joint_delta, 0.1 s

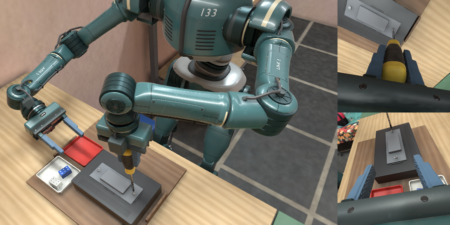R joints 47 39 -45 71 -58 74 -80, 530 -143 133, -1 93 -37, 100 0 -1, 66. L joints 91 22 -80 80 -92 100 -108, 521 86 223, 1 0 -100, -24 97 -1, 29. Torso joints 397. Base. Camera 781 375 773, -58 -39 -72, -56 83 0

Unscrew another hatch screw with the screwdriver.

L498500500501499499501472 B500500500
